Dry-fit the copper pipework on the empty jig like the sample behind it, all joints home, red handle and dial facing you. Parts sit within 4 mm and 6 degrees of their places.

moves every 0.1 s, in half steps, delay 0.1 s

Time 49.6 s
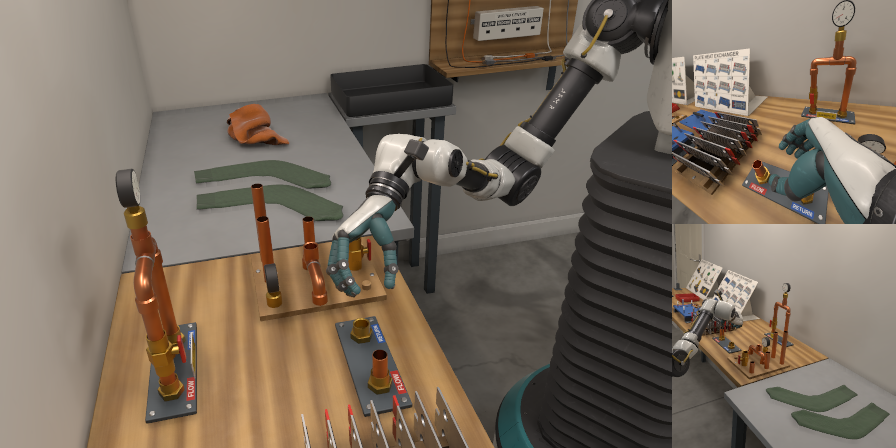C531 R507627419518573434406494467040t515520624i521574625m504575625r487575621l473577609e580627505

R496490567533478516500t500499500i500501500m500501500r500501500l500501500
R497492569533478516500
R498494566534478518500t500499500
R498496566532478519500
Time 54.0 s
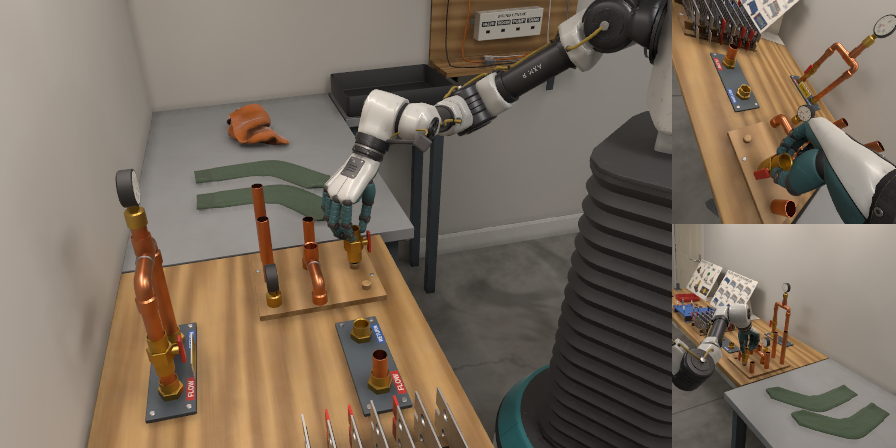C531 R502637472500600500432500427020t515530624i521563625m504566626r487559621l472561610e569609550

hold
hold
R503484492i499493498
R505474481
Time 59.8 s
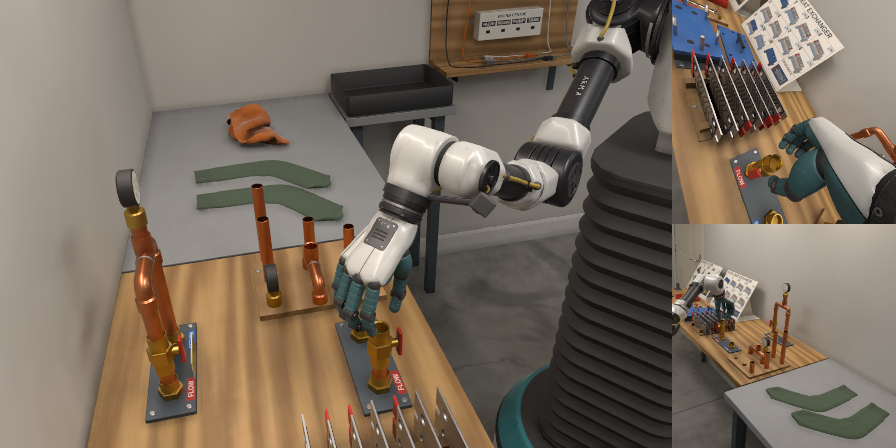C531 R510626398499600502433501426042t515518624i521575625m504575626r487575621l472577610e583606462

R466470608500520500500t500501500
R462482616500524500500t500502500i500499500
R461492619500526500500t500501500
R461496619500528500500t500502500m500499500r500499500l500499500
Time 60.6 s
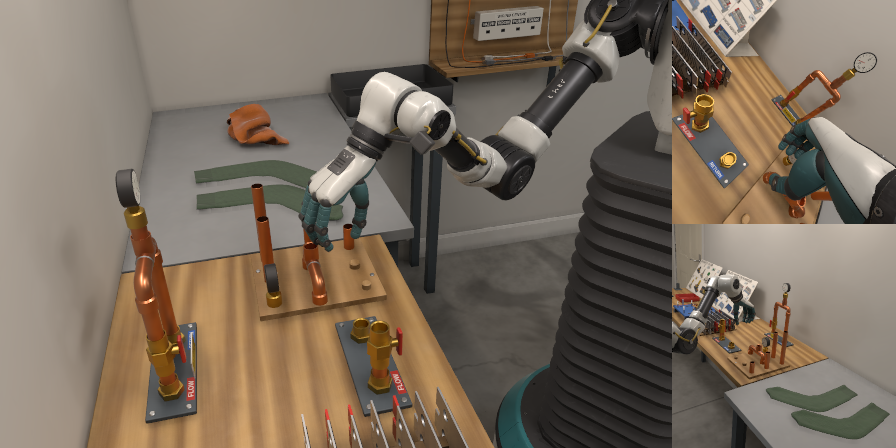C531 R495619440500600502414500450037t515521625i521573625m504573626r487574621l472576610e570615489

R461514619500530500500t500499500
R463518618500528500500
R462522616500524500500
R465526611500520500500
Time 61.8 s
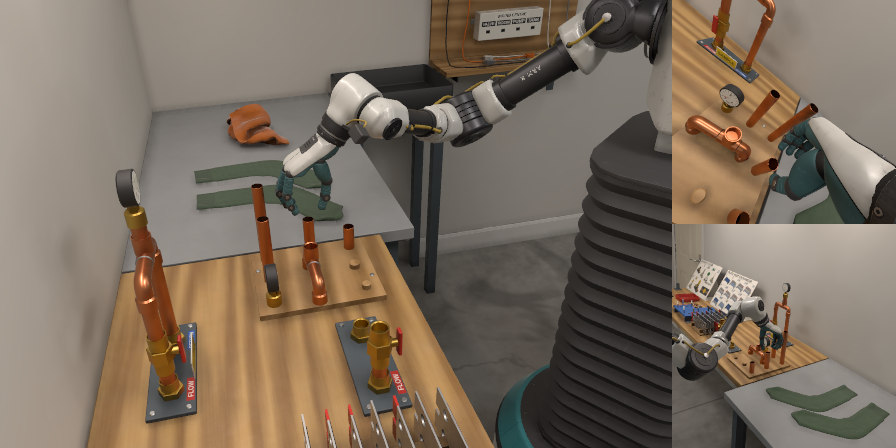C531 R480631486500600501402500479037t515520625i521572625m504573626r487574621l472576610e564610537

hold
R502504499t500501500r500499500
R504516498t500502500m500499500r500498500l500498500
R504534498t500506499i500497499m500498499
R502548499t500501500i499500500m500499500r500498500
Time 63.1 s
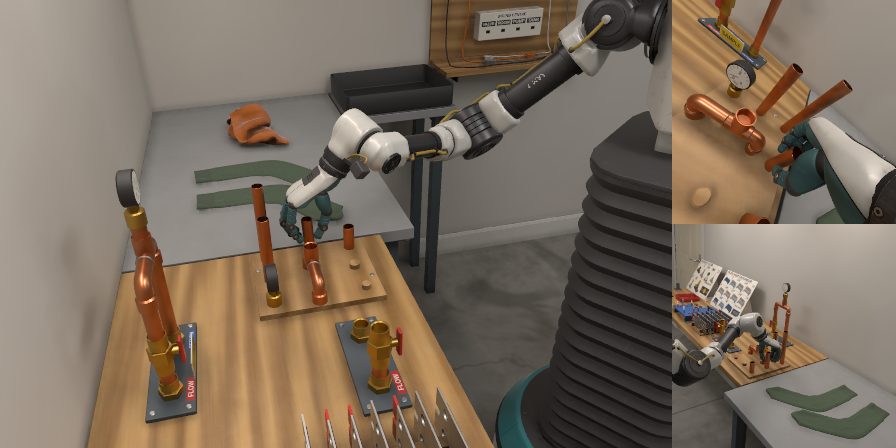C531 R480647486500600501402501479023t516531623i521568625m504569625r487571621l472573610e569616535

Rt500502501i500494500
Rt500504500i500493499m500495500r500495500l500495500
Rt500505500i500493500m500494500r500495500l500494500
Ri500494500m500494500r500495500l500494500
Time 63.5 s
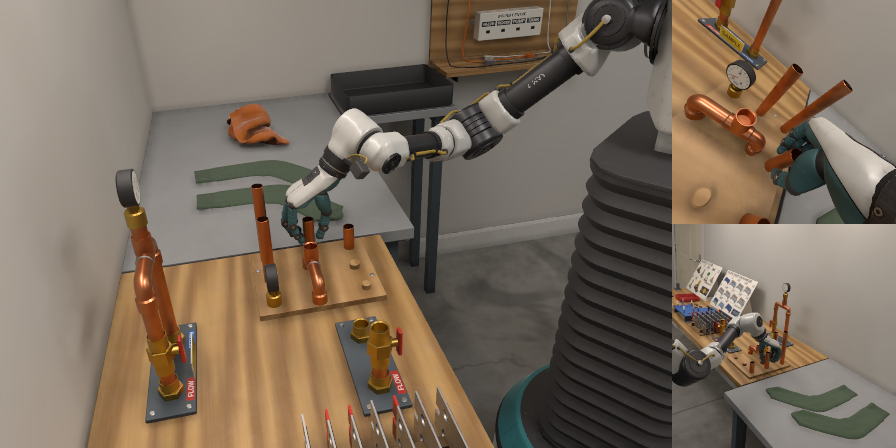C531 R480647486500600501402501479022t515528624i521564626m504565626r487566621l472569610e569616535

Rt500501500i500499500m500494500r500495500l500494499
Rt500502499i500497499m500499499r500492500l500492499
Rt500507498i500495498m500499499
Rt501510497i500493498
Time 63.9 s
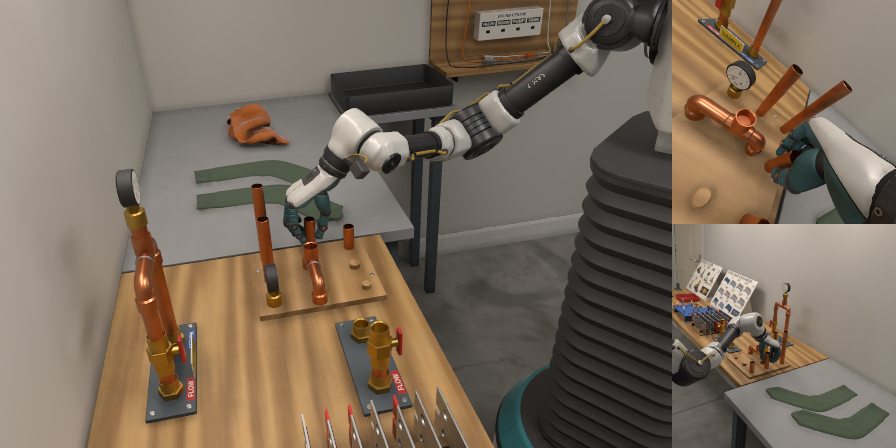C531 R480647485500600501402500479017t515529625i521562626m504561626r487559622l472561609e569616535

Rm500498499
hold
R502484499m500497499
R504472498
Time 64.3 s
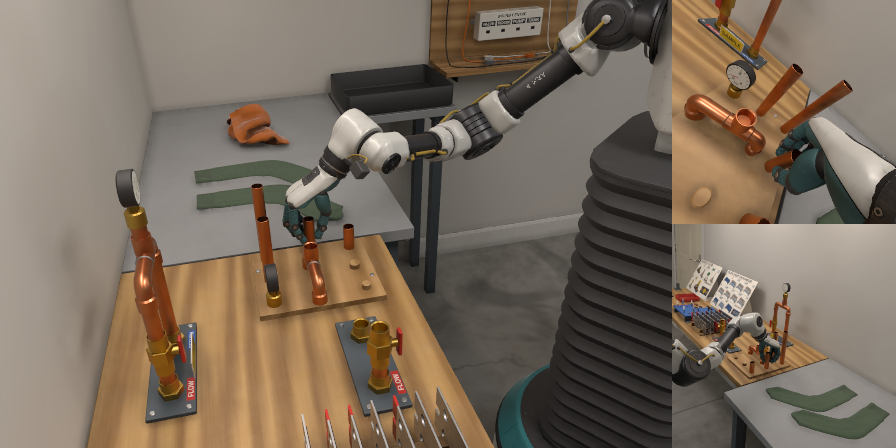C531 R480647486500600501402501479015t515532624i522561626m504561625r487555621l472557609e569616535

R502464499
R503466501
R503474501t501509498i499493498
hold
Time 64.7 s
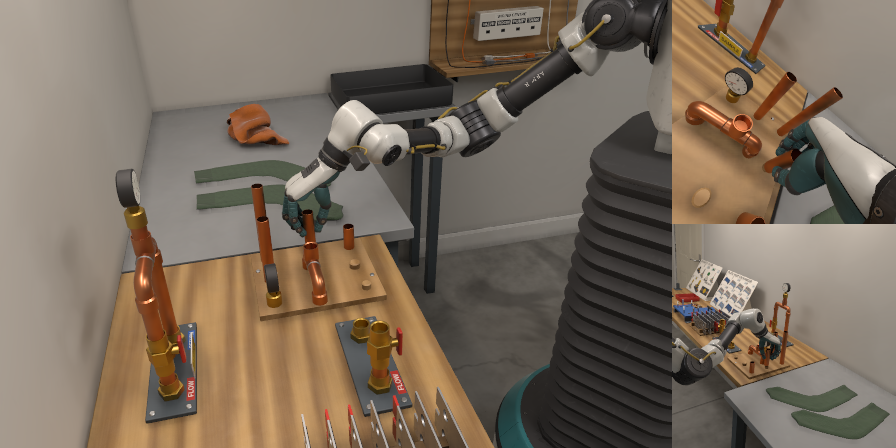C531 R480643485500600501402500479015t515531624i522561626m504561626r487555621l472557609e568615536

Rt501510498
hold
Rt501510497i499492498m501497498
hold
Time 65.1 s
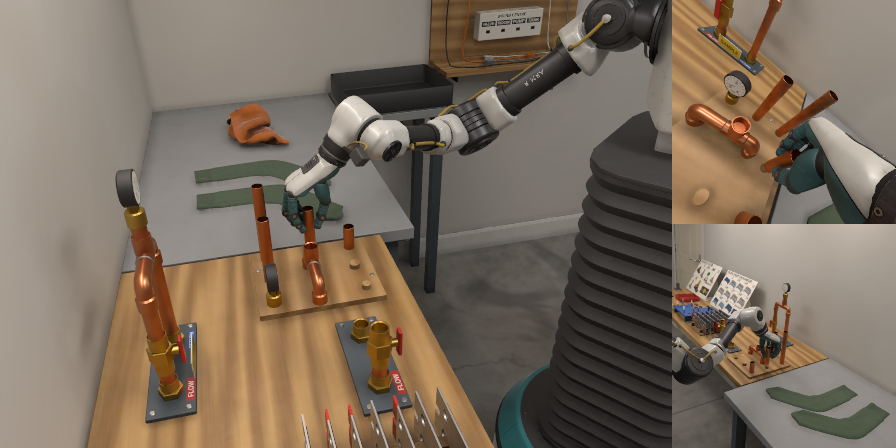C531 R480641485500600501402501479015t515532624i521561626m503561626r487555621l472557609e567614536

Rt501511497
R502488499
R504476498
R507452486t502511497
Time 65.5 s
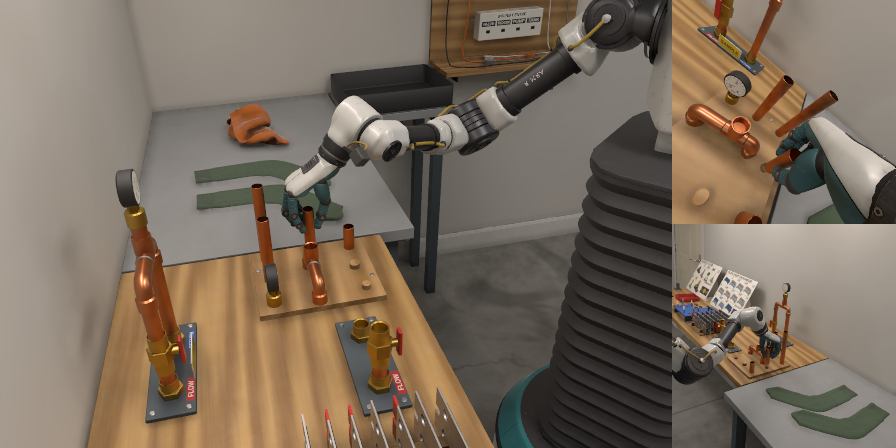C531 R480641485501600501402501479015t515532624i521561626m504561625r487555621l472557609e567614536

R515430468
R521416441
R529416420
R534426405
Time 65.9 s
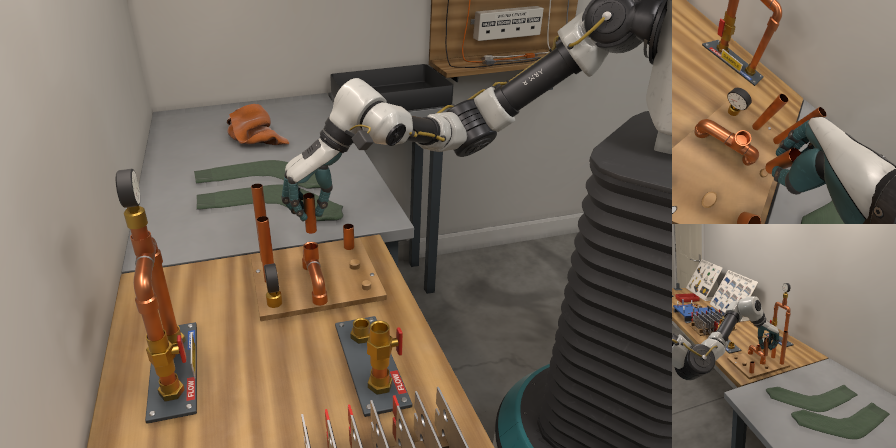C531 R482630480500600500402500479015t515532624i521561626m504561625r487555621l472557609e565613530

R538436395
R539446392
R540452390
R542460389
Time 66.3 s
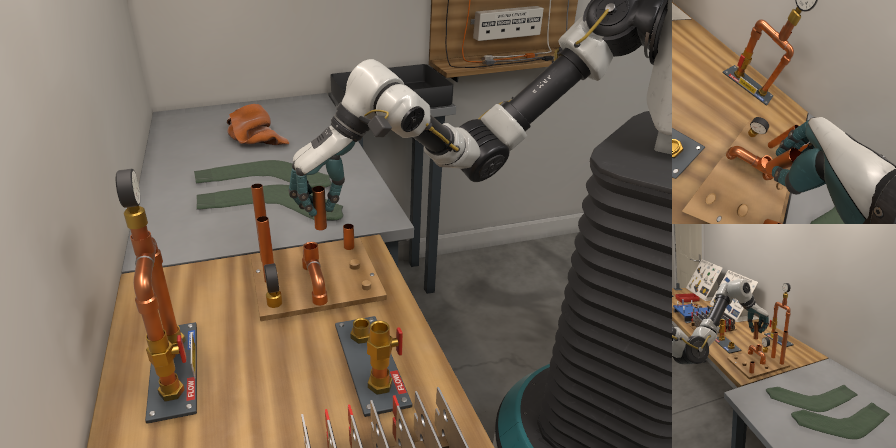C531 R488618461500600500402500479015t515532624i521561626m504561625r487555621l472557609e565615504

R541466387
R542472384
R541476382
R541482382
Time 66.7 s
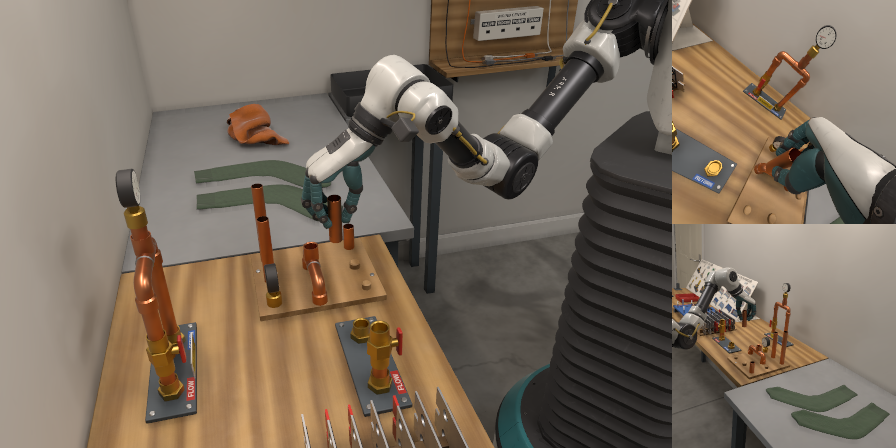C531 R495612439501600501402501479015t515532624i521561626m504561625r487555621l472557609e572611479

R542486384498500501500
R542494384
R543504386
R539514397
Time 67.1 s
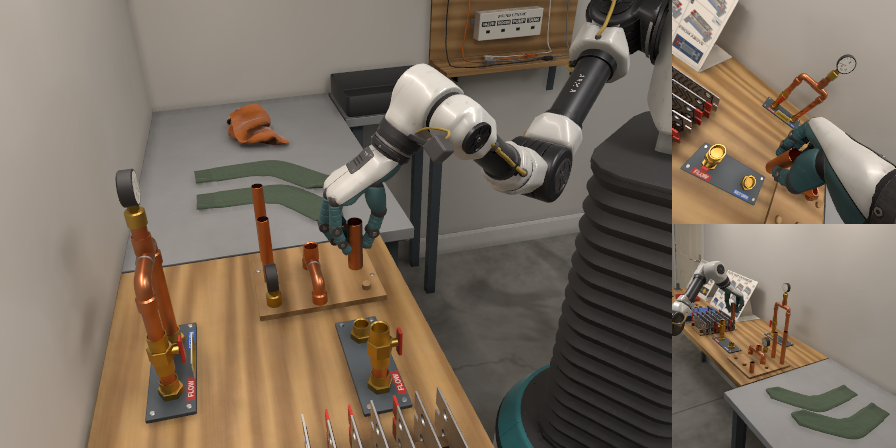C531 R503610416501600500402501479015t515532624i521561626m504561625r487555621l472557609e580604462

R533524414
R522530440
R514530466
R505522487
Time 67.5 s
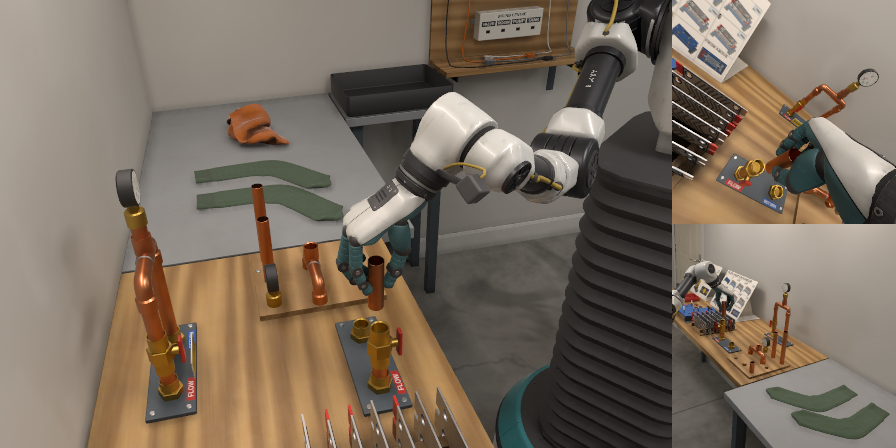C531 R509614399501600500402501479015t515532624i521561626m504561625r487555621l472557609e586599454

hold
R504500500
hold
hold
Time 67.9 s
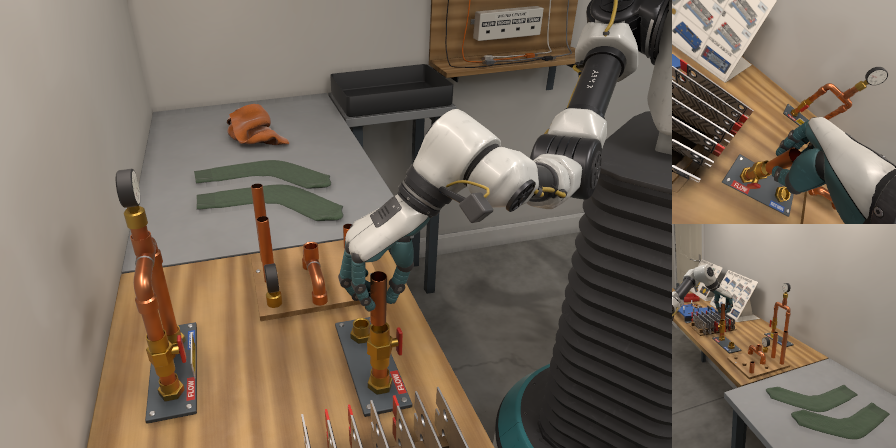C531 R509618397500600500402500479015t515532624i521561626m504561625r487555621l472557609e587599453

hold
R503498501
R503502503496500500500
R503506503491500499500
R503508503488500498500t502511497i499491497m500497500
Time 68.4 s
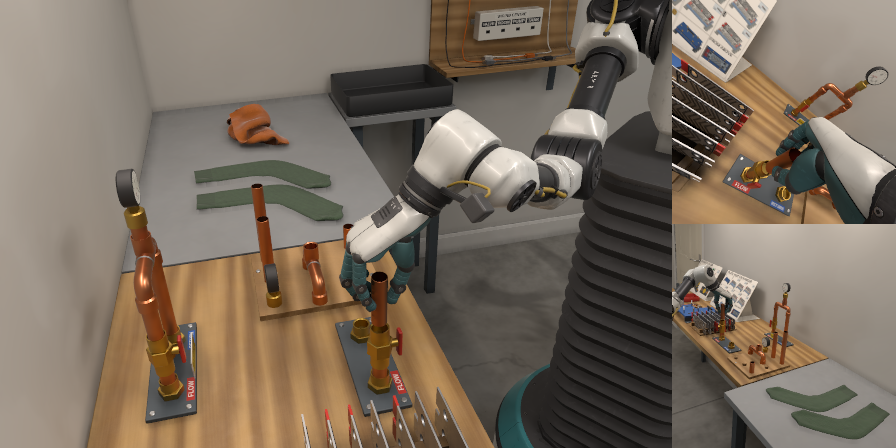C531 R509618397500600499402500479015t515532624i521561626m504561625r487555621l472557609e587600454

R503508503491500499500
R503508501
R503508501
R504508500
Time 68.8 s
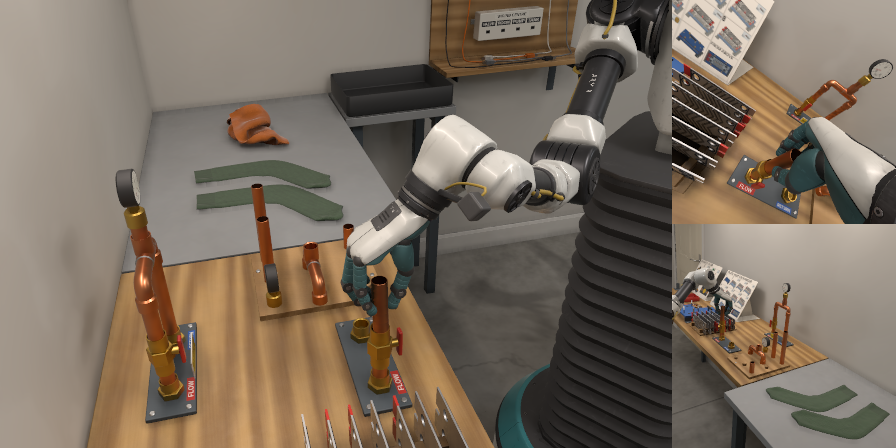C531 R509620397501600493402500479015t515532624i521561626m504561626r487555621l472557609e588603456

R504510500
R504510498
R502510499
R503508501
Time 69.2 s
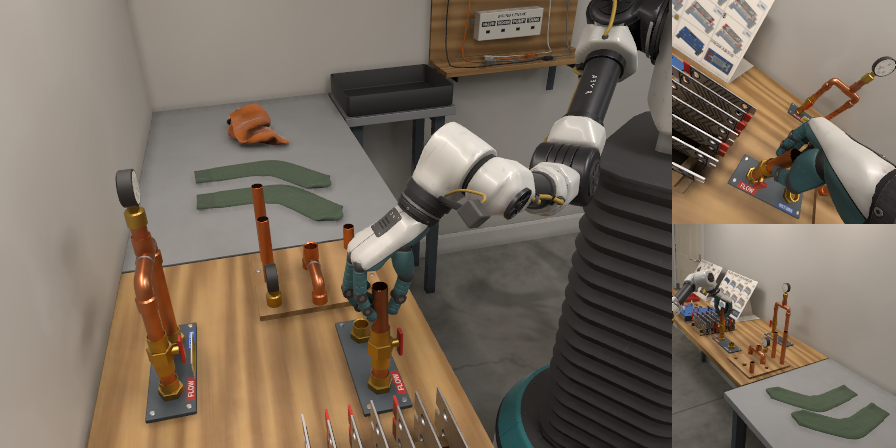C531 R509623397501600494402500479015t515532624i521561626m504561626r487555621l472557609e588604456

R503504501
hold
hold
Rt501507498i500495498m500499499
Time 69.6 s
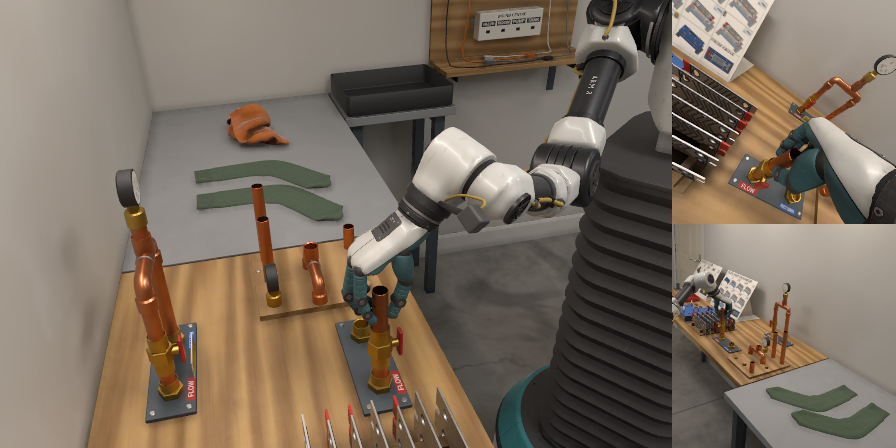C531 R509624397501600493402499479015t515532624i521561626m504561626r487555621l472557609e588604456

Rt500501500i500499500m500499500
Rt500498500i500502500m500502500r500502500l500502500
Rt500496500i500504500m500504500r500504500l500504500
Rt500493500i500509500m500509500r500512500l500509500
Rt500491500i500510500m500509500r500509500l500514501
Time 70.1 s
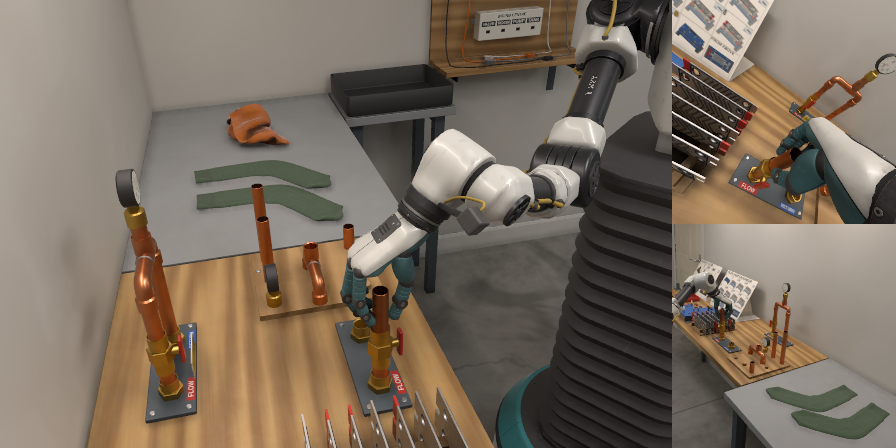C531 R509625397501600494402500479021t515528624i521564626m504564626r487558621l472560609e588605456

Rt500495500i500506500r500510500l501511501
Rr500507500l501508500
hold
hold
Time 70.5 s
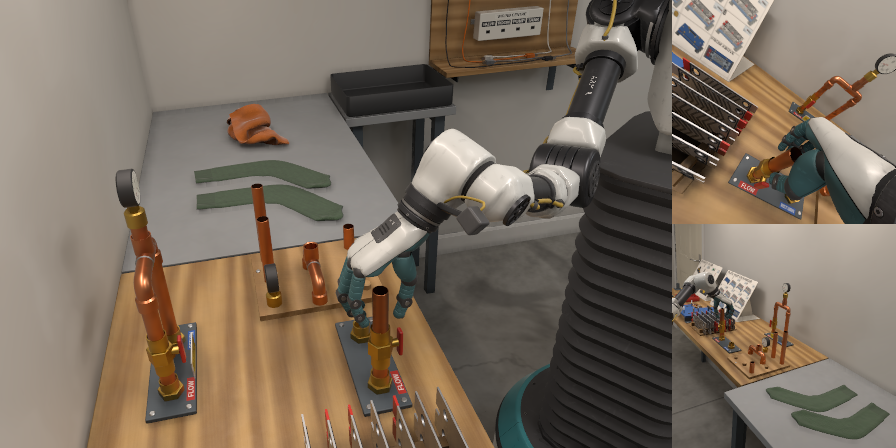C531 R509625397501600494402500479035t515522624i521572626m504572626r487570621l473573609e588605457

R504492500r500501500
R504480500
R502460499r500501500
R502436499
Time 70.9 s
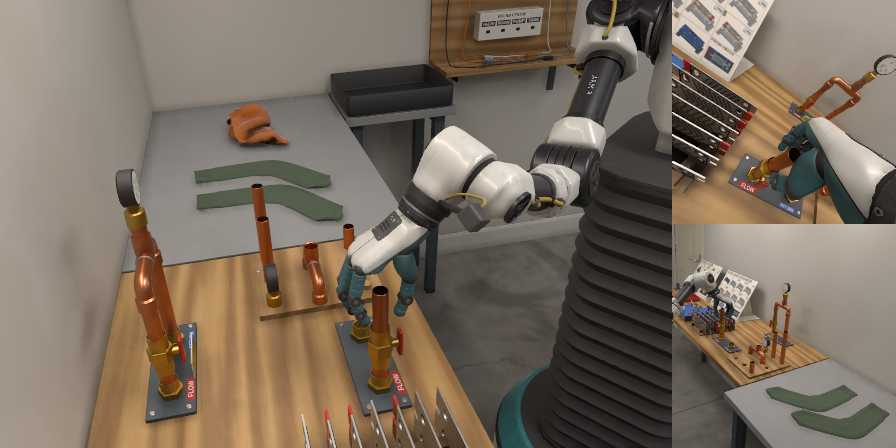C531 R510623397501600494402500479035t515522624i521572626m504572626r487572621l473574609e588604456

R501424502
R501430506
R491446519
R477460543
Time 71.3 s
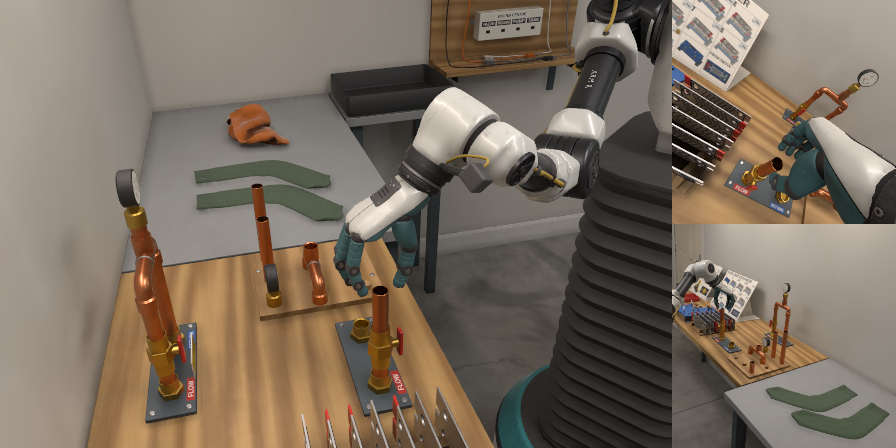C531 R509610398501600493402500479035t515522624i521572626m504572626r487572621l473574609e586599454

R459468567t500499500i500501500m500501500r500501500l500501500
R448476587
R442482599502500499500
R441484601504500500500
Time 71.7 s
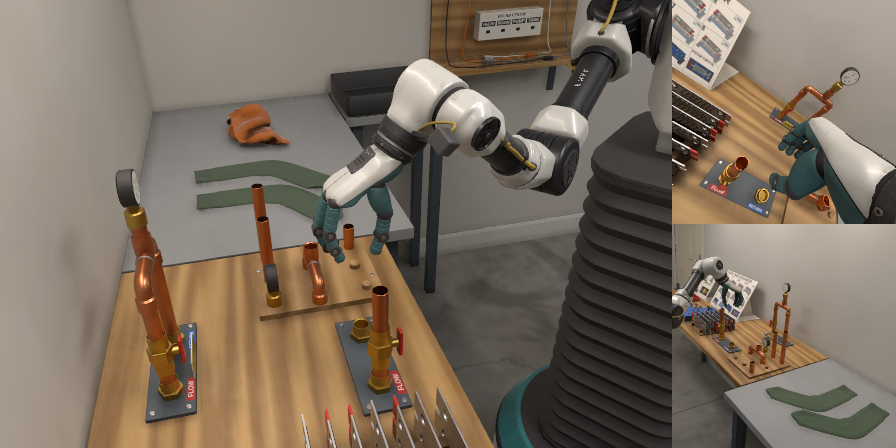C531 R501605411501600493402500479036t515521624i521573626m504573626r487573622l473575609e579599459

R443486600
R443490600503500501500
R441492601503500501500
R439494602504500500500
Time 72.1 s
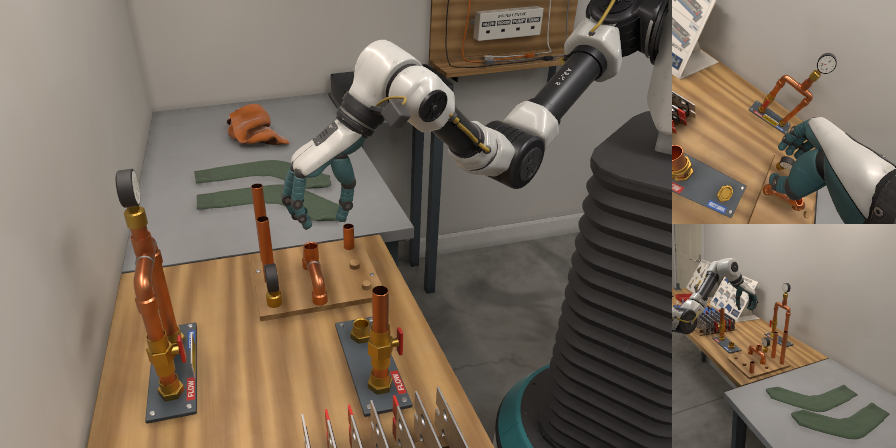C531 R489604431501600496402500479037t515521624i521573626m504573626r487573622l473575609e569601471

R439496602504500500500
R440498599
R440498599503500503500
R443500600
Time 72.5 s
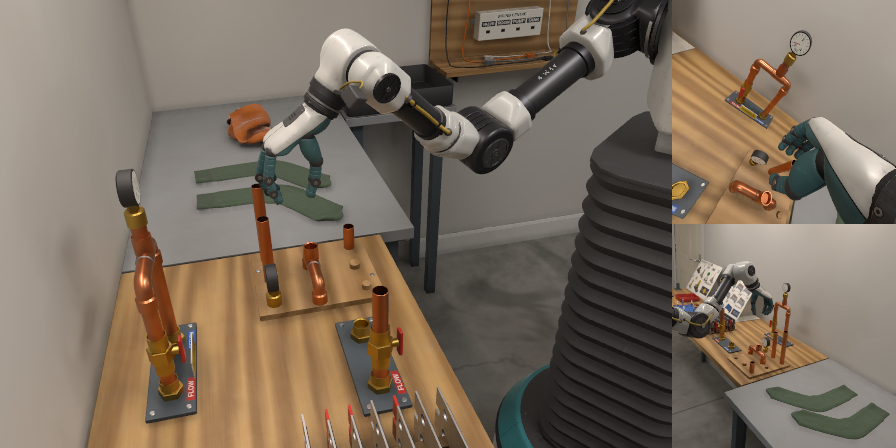C531 R477604450501600498402501479037t515521624i521573626m504573626r487573622l473575609e559600486

R443504600503500501500
R442506599503500501500
R446508593
R455512578
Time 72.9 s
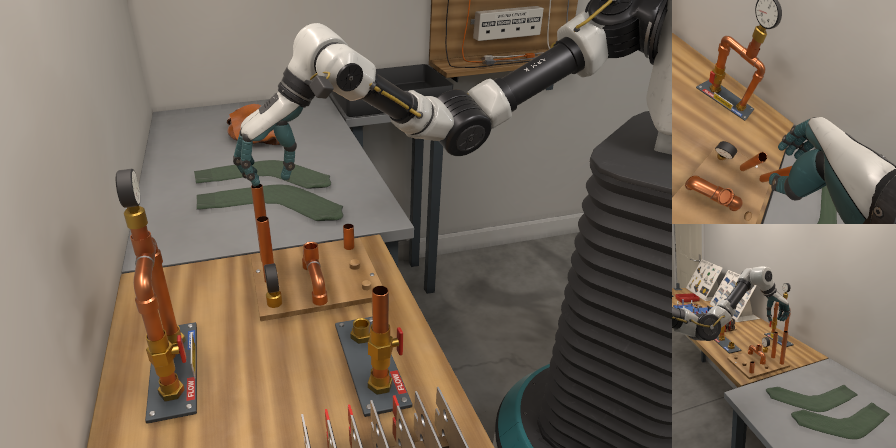C531 R465605469500600500402500479037t515521624i521573626m504573626r487573622l473575609e553597500

R467514560
R479514537
R490512522
R499508509
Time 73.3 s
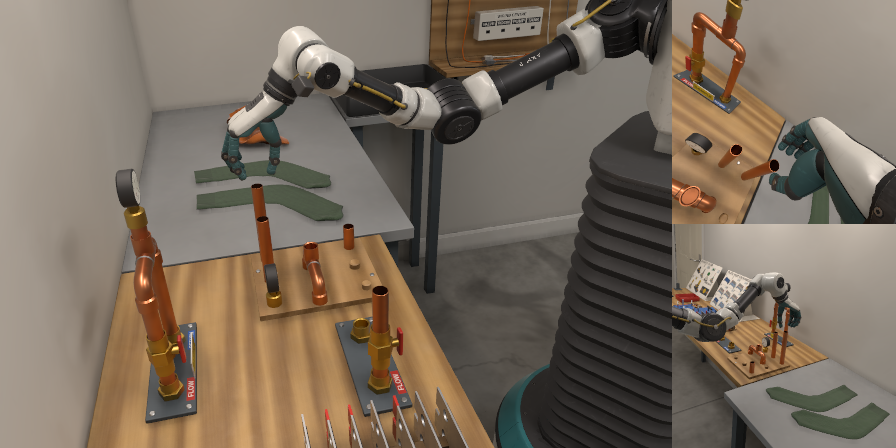C531 R458609480500600500402500479037t515521624i521573626m504573626r487573622l473575609e551595508

hold
hold
hold
hold
R502504499
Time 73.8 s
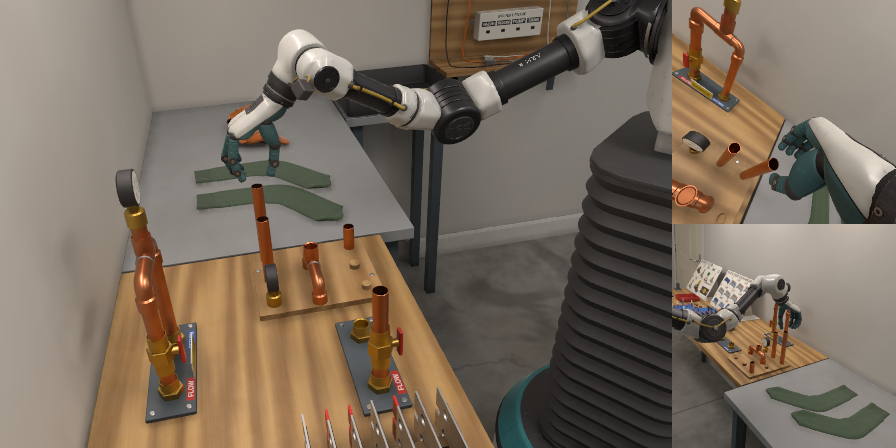C531 R458610481500600500402500479037t515521624i521573626m504573626r487573622l473575609e551595510

R504514498t500501500i500499500m500499500r500499500l500499500
R504534498
R504546498t500502500i500497500r500498500l500498500
R504556498i500499500m500499500l500499500
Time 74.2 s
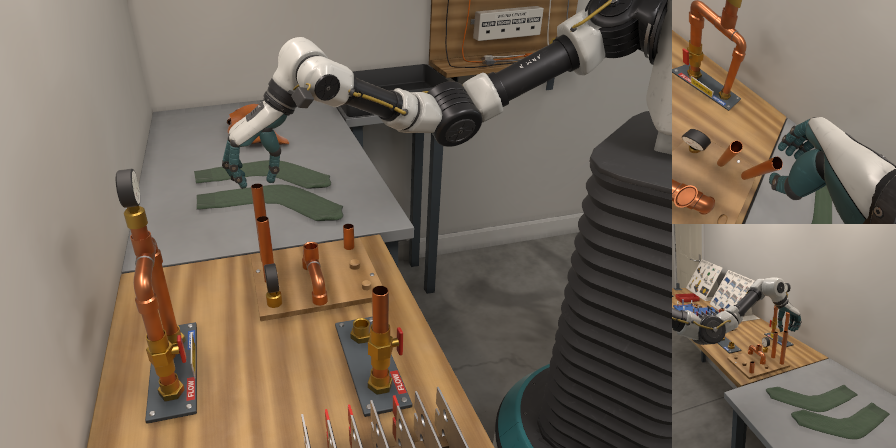C531 R458614481500600500402500479035t515522624i521572626m504572626r487573622l473574609e551597510

R504552500i500498500l500499500
R504542500i500500499m500499500
R503528501
hold
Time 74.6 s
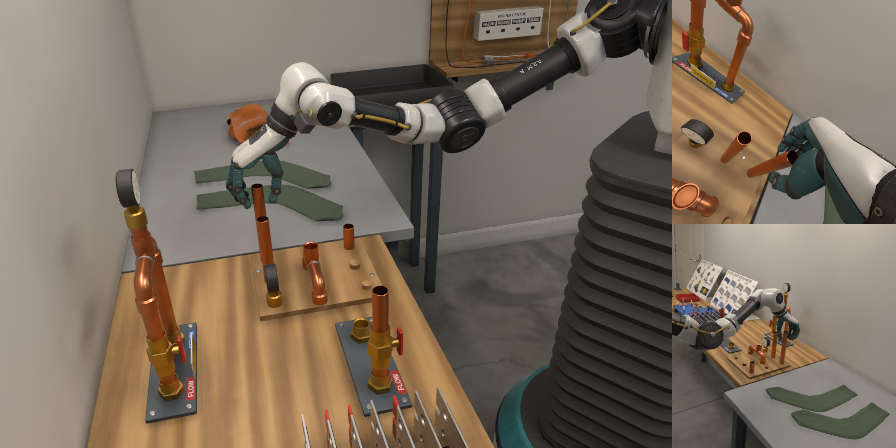C531 R458624481500600500402500479033t515523624i521570625m504571626r487571621l473573609e554601511

R504502500
R504496500
Rt500505500i500496501m500494500r500495500l500495500
hold
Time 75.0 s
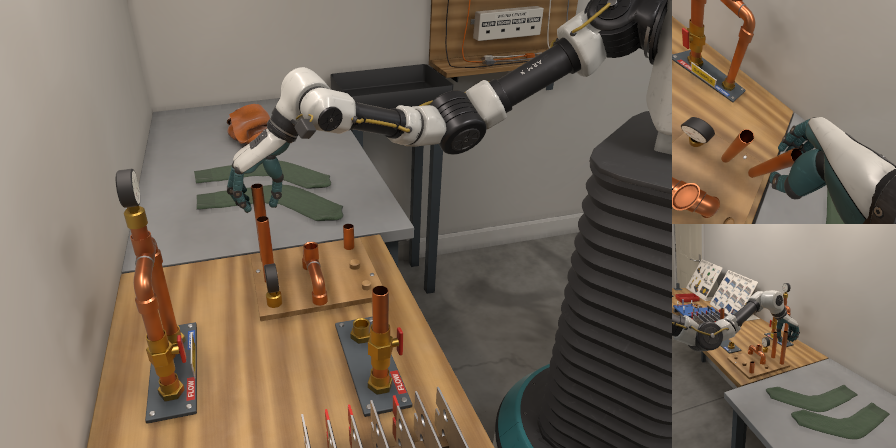C531 R458626481500600500402500479033t515523624i521570625m504571626r487571621l473573609e554602512

Rt500505500i500495500m500494500r500495500l500495500
Rt500505500i500493500m500494500r500495500l500495500
Ri500493500m500494500r500495500l500495500
Rt500504500i500494500m500494500r500495500l500495500
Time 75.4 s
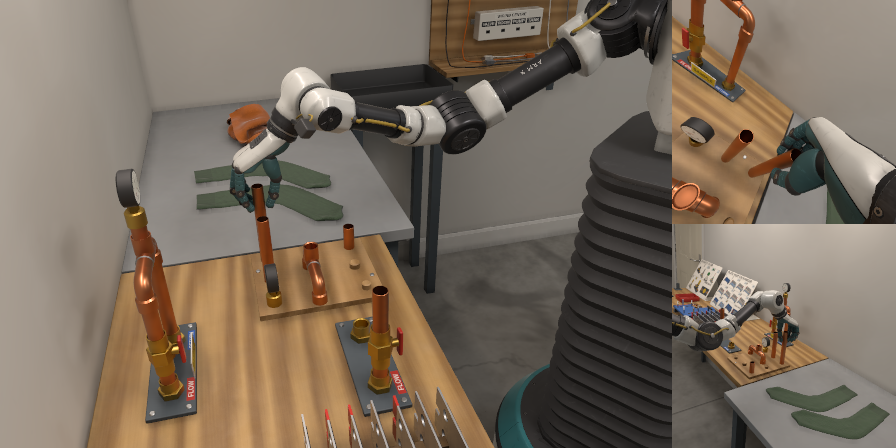C531 R458626481500600500402500479018t515530625i521563626m504562626r487564622l472566609e554602512

Rt500502499i500498499m500499499r500492500l500492500
Rt500507498i500497499m500499499
Rt501511496i500495498m500498498
Rt501512497i499493498
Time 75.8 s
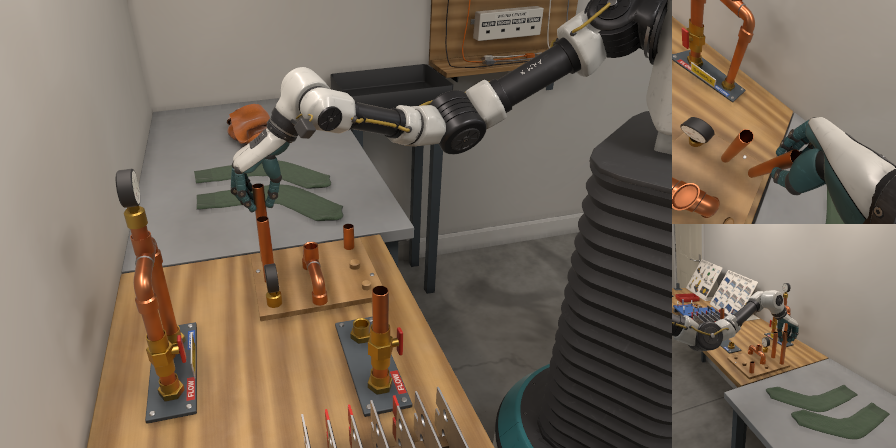C531 R458626481500600500402500479016t515530624i521562626m504561626r487556622l472558609e554602512

R504488500m500496498
R504478500r500499500
R503468501i500492498
R502464499
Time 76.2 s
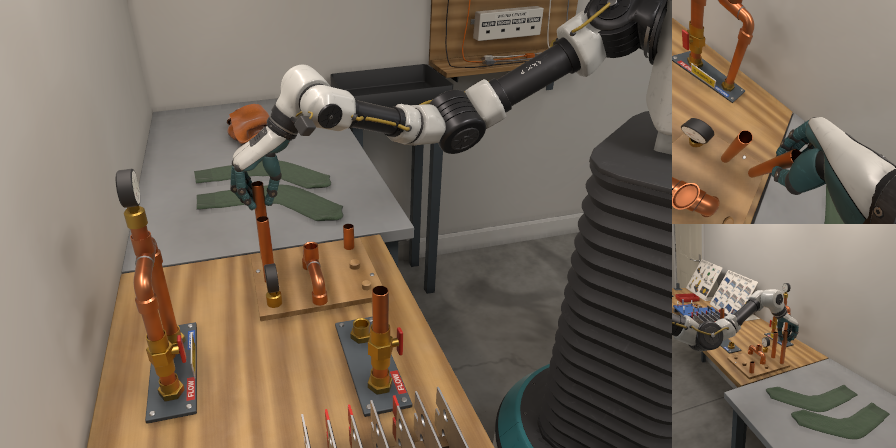C531 R458624481500600500402500479015t515532624i521562626m503561625r487555622l472557609e554601512

R502468499
R504480500
R504490500
hold
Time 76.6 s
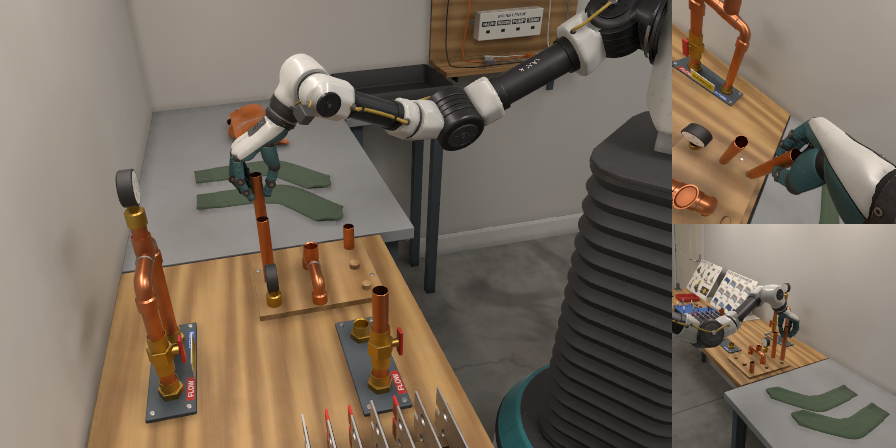C531 R458620481500600500402500479015t515531624i521561626m503561625r487554622l472557609e553599511

hold
R504482498
R506464498
R515436494
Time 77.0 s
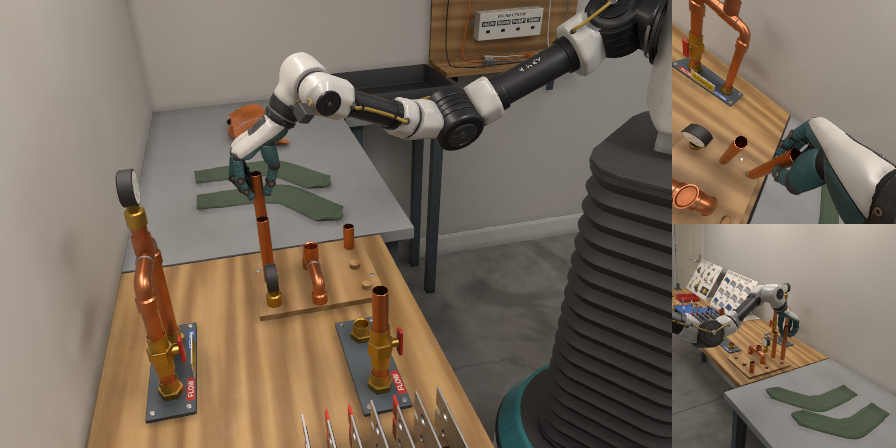C531 R458619481500600500402500479015t515531624i521561626m503561625r487554622l472557609e553599511

R529416487
R552410474
R572418459
R588442445
